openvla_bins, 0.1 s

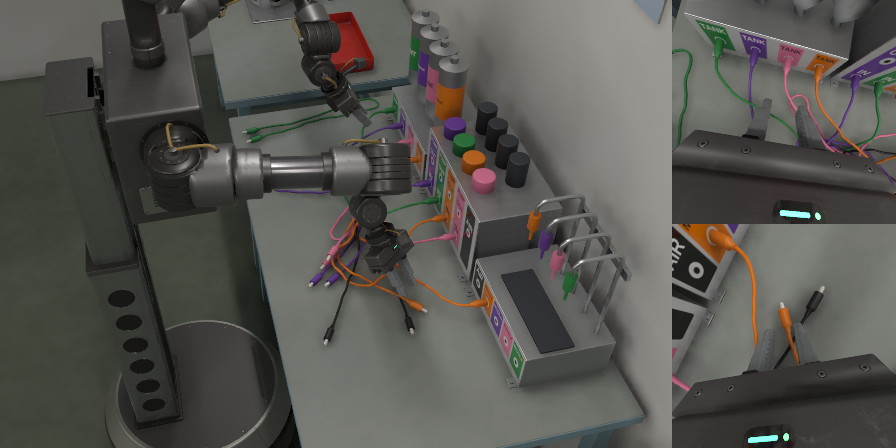R 161 141 1797, 44 83 34, -62 55 -56, 28. L 74 -282 2076, 56 49 67, 23 68 -69, 34. Base. Camera 1420, -1 -71 -70

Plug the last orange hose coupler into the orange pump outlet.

131 134 130 130 123 128 64 128 128 128 128 128 128 80 128 128 128
